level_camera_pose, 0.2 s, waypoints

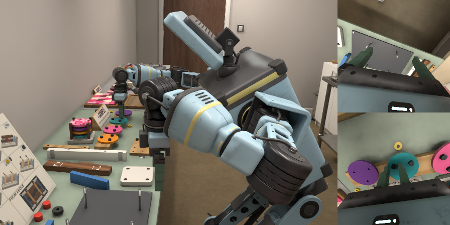R -235 546 1584, 1 100 0, -5 0 -100, 25. L -21 402 719, 0 100 0, 10 0 -100, 110. Base. Camera 604, 0 32 95, 100 -2 0
R441637646501600500495500400025 L495600430500600500510500400110 B500500500

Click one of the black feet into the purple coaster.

R443632641
